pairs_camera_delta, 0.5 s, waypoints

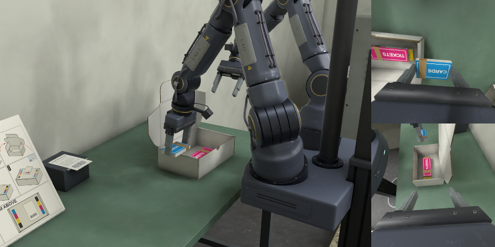R 148 -123 1794, -38 88 -27, -83 -20 52, 80. L -28 74 1497, -13 90 41, -55 28 -79, 84. Base. Camera 1483, 1 -94 -34

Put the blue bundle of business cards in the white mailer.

R: position x=+0 y=+0 z=+0 | L: position x=+71 y=-34 z=+117 rotation rx=+0.3 ry=+0.1 rz=-0.2 grip=-5 | base forward=+0 left=+0 turn_left=+0.0
